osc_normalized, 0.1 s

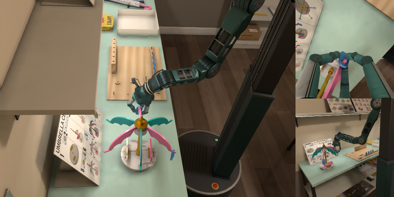R 456 291 152, 14 -4 -99, -96 -25 -13, 12, tips 0 -22 152, 9 5 152, -8 5 152. Base. Camera 316 1183 1183, 8 -69 -72, -98 -19 7

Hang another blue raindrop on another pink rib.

[0.000, 0.000, 0.000, 0.000, 0.000, 0.000, 1.00, 0.000, 0.000, 0.000, 0.000, 0.000, 0.000, 0.000, 0.000, 0.000, 0.000, 0.000, 0.000]
